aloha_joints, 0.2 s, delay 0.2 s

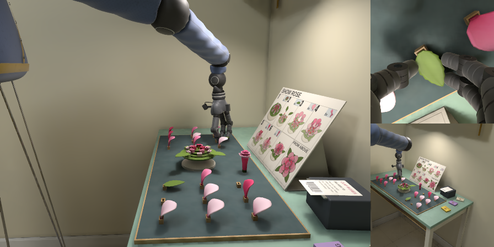R joints 75 -1 -98 47 -72 -11 100, 927 106 839, 9 -2 -100, 79 62 6, 33, tips 0 -31 176, 15 22 178, -15 28 177. Torso joints 864. Base. Camera 435 -926 1174, 28 93 -23, 96 -29 -2
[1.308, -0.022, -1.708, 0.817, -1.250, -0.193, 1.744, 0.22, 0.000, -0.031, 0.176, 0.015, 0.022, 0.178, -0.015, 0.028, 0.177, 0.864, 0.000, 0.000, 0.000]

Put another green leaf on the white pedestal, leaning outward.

[1.319, -0.009, -1.701, 0.836, -1.252, -0.173, 1.701, 0.12, 0.000, -0.021, 0.174, 0.015, 0.013, 0.176, -0.015, 0.021, 0.177, 0.864, 0.000, 0.000, 0.000]
